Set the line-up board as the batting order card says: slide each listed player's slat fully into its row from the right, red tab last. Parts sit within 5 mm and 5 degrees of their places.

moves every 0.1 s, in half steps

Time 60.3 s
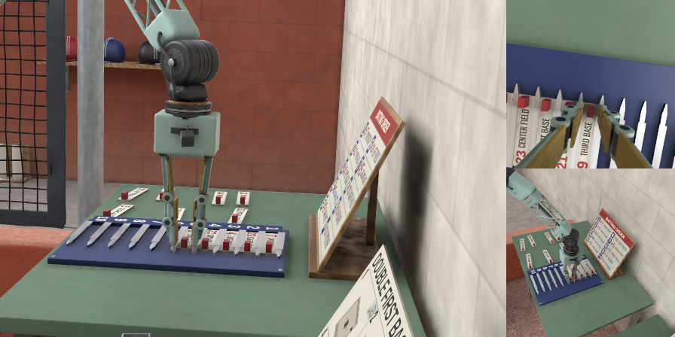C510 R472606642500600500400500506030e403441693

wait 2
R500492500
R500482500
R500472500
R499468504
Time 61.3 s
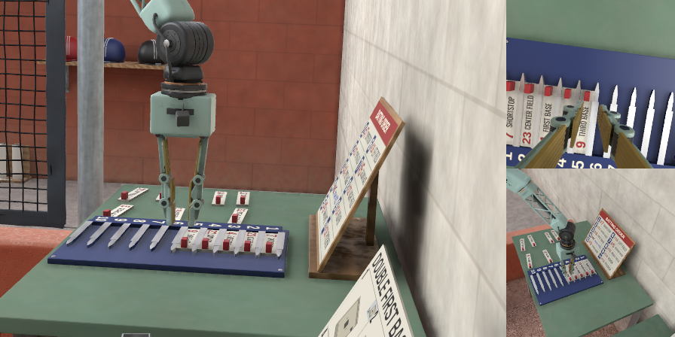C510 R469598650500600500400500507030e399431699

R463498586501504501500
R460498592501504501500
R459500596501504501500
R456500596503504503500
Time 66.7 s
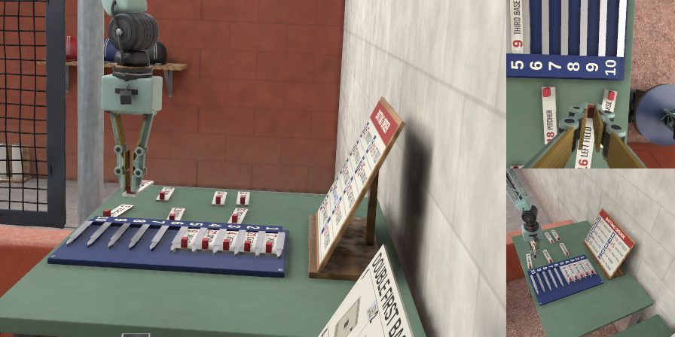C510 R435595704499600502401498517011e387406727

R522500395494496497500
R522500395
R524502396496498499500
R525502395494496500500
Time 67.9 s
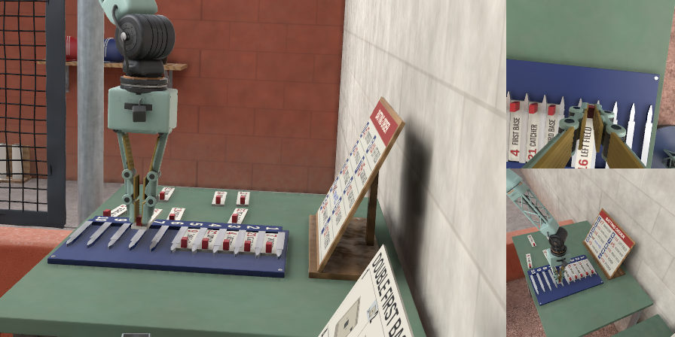C510 R451595636499600500400499510011e389428691

R525502395496496499500
R525504397
R522506400494498497500
R521514410494498497500
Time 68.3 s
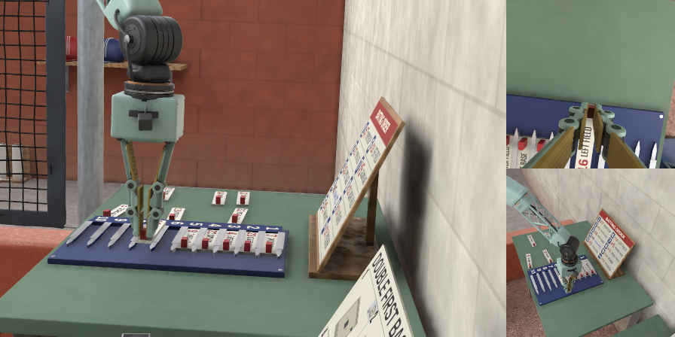C510 R456596613498600500400498508011e390440679

R519520424
R514526447496498499500
R509526470
R505522486
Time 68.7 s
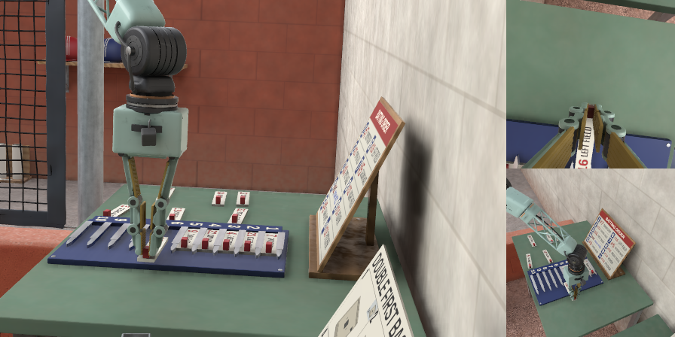C510 R459601601498600499400498506011e392450672

R503514497
R501508501
hold
R500500500
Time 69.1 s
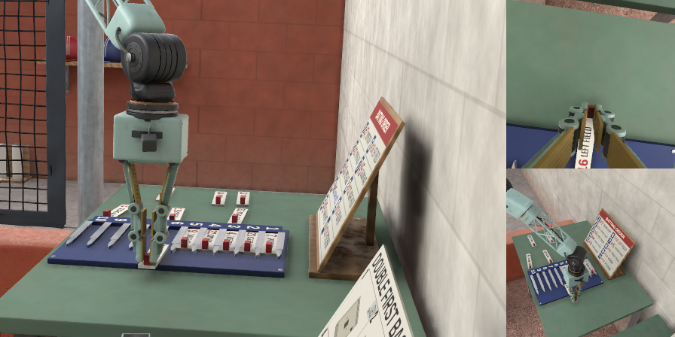C510 R459603601499600498400499506011e392451672

hold
hold
R500506506
R499510510499500499500
R499514516
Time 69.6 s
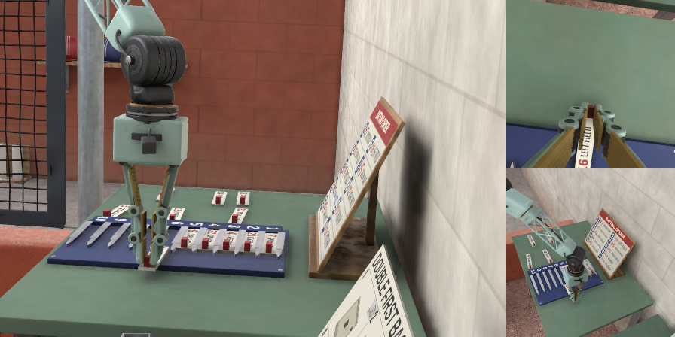C510 R459604601499600498400499506011e392451672

R499512521
R504510525
R502504530
R503502535
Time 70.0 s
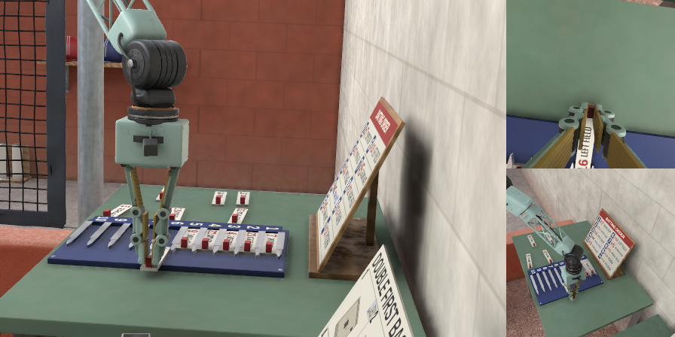C510 R459606608500600497400500506011e393449675

R504502539501500501500
R503502547
R502504554503500500500
R503504561503500500500
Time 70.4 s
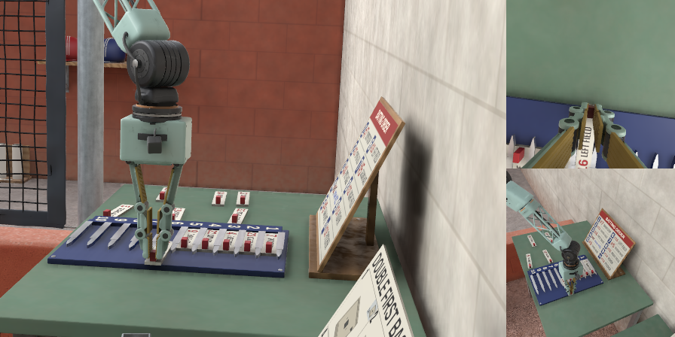C510 R460606617500600498400500506011e395445680

R505502565
R505500568
R505500568503500500500
R505500562
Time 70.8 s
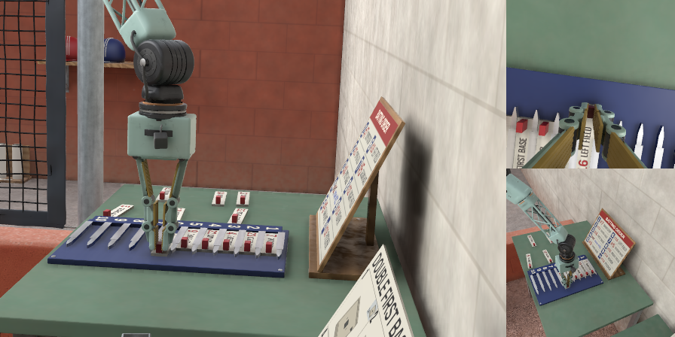C510 R461607633500600499400500506011e396439687

R505500554
R503500544
R501500531
R501500520
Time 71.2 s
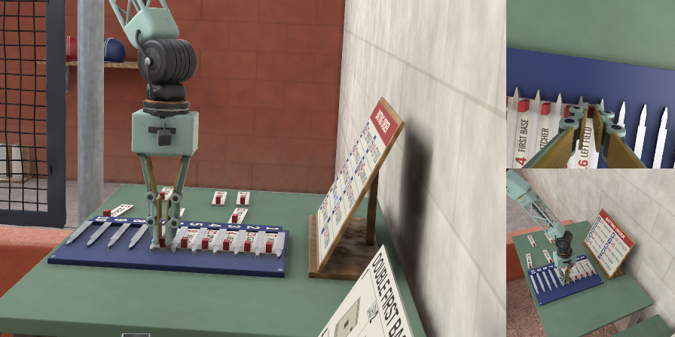C510 R461607642500600499400500506011e398436692

R502500513
R500500508
hold
R500500503504500501500
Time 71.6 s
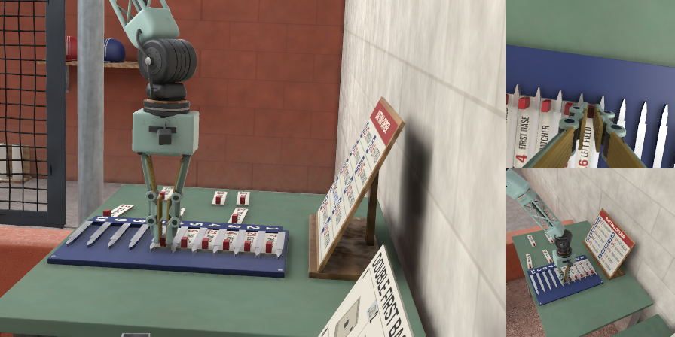C510 R461607643500600499400500507011e398435693

hold
hold
R499500501500500500519
R500500500
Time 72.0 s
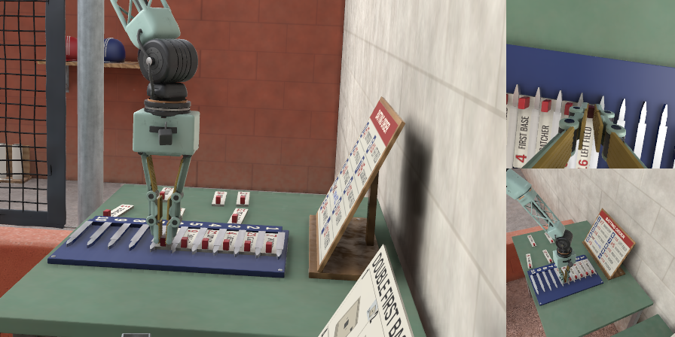C510 R461606643499600499400499506011e398436693

hold
hold
hold
hold
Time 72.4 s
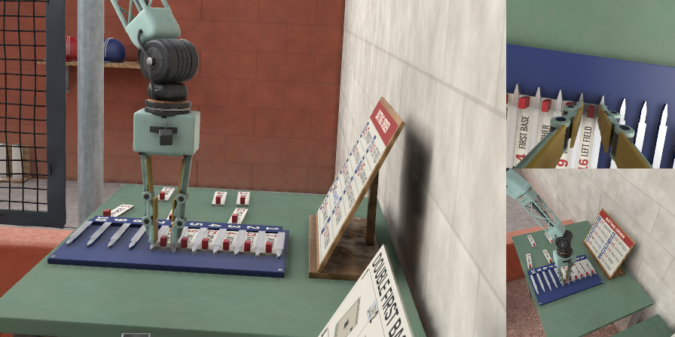C510 R462606643499600500400499506030e398436693

hold
R500492500
R500484500
R499472501
R497468503
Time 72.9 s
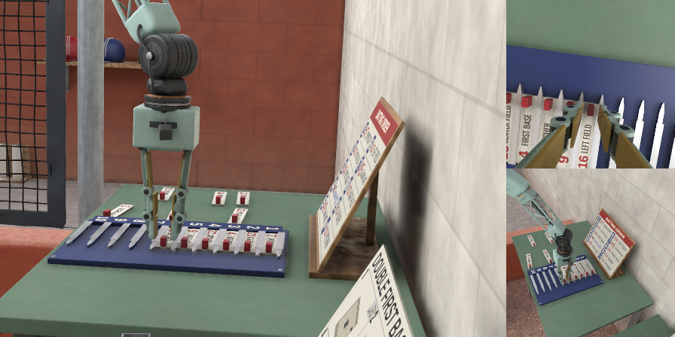C510 R461603643499600500400499506030e397434694

R489470517
R478476535500502500500
R466484553500504500500
R455494565501504501500
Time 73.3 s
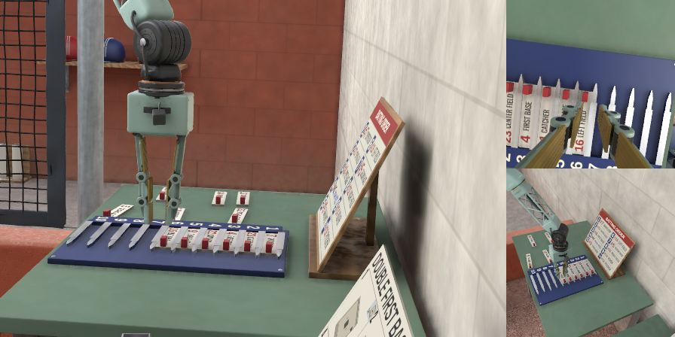C510 R458598648500600499400500507030e393426699

R449500575501506501500
R446500584501506501500
R445498588501506501500
R442500588503506503500
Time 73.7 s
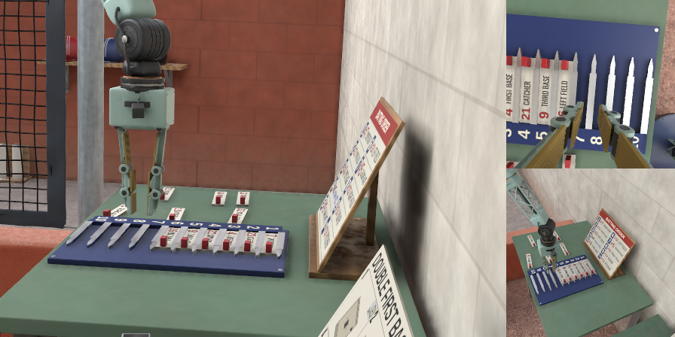C510 R445598668501600498401501512030e389416708

R442500588503506503500
R443500587503506503500
R445500585503506503500
R446502584506506503500
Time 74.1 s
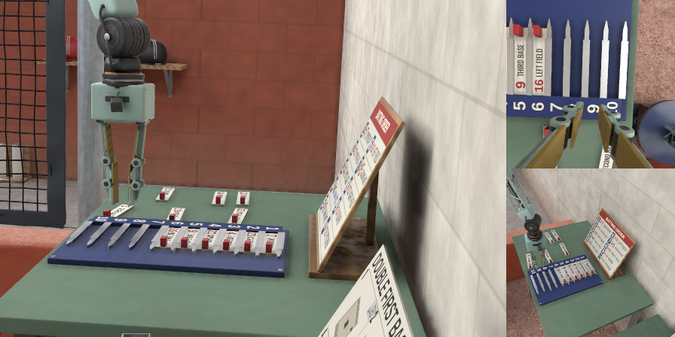C510 R432598687501600498401502517030e385409717

R450504577
R455510565503504503500
R469516548503504503500
R480518530
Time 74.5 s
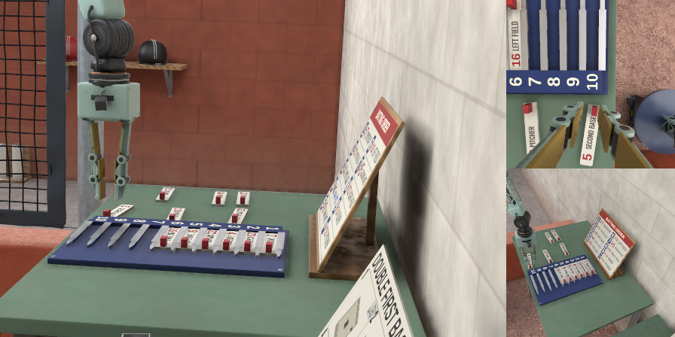C510 R424599700501600498402502520030e384405723

R491516513
R499510504
R501506499
hold
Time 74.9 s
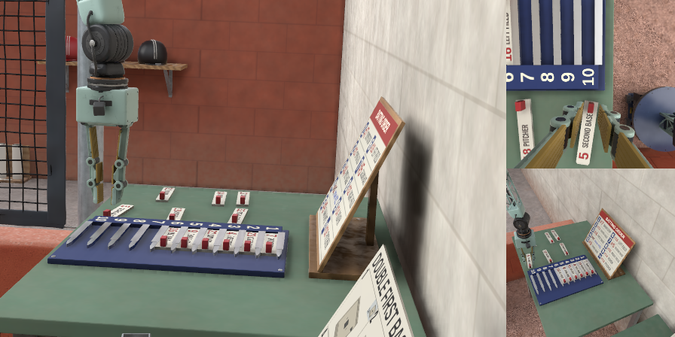C510 R422602703500600499402500520030e386407723

hold
hold
R499512501
R499524501
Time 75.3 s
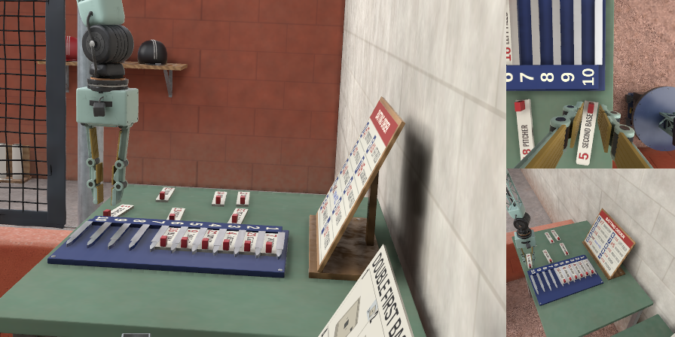C510 R422603703500600500402500520030e387407722

R500530500
R500526500
R500518500
R500512500500500500470
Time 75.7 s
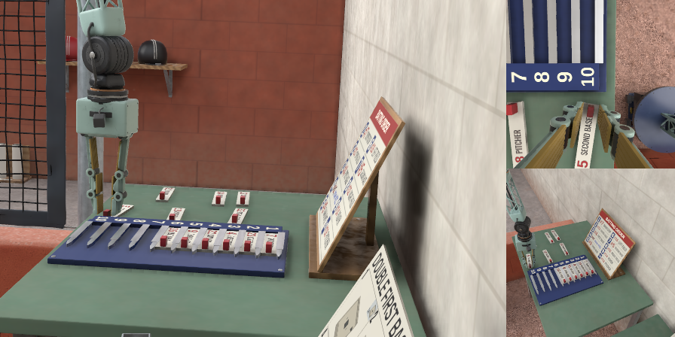C510 R422609703500600500402500520030e391412720

R500506500
R500504500
hold
hold
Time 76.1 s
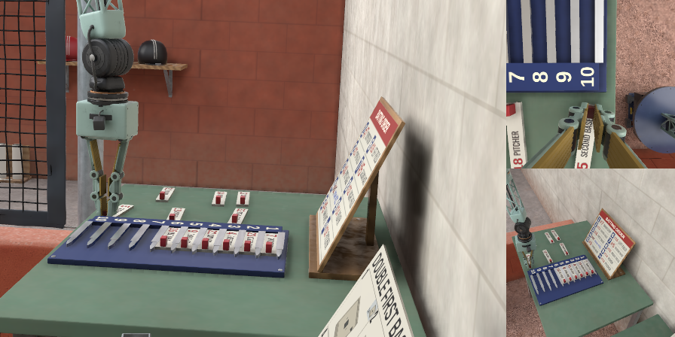C510 R422610703500600500402500520011e391412720

hold
hold
hold
R500490500
R500480500
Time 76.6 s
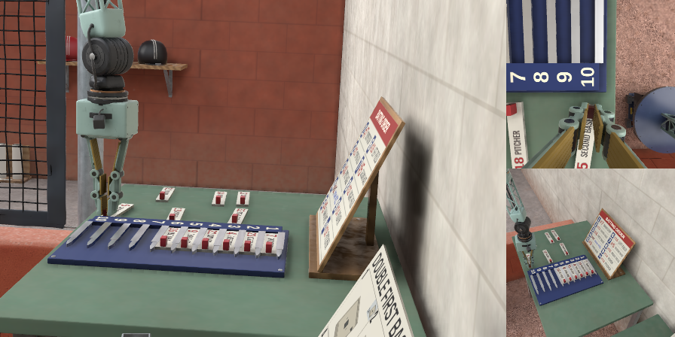C510 R422608703500600500402500520011e391412720

R500468500
R503460494
R505454480
R510458463
